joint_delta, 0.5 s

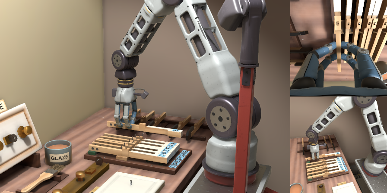R joints 24 27 115 0 39 -115, 744 -200 92, -1 0 -100, -2 100 0, 5, tips 19 -10 146, 18 11 146, -18 11 146, -18 -10 146. Torso joints 370. Camera 11 1376 708, 37 -89 -28, -92 -39 1

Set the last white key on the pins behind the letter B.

R501506499501494504495t500517492i500475487m500476487r500525487
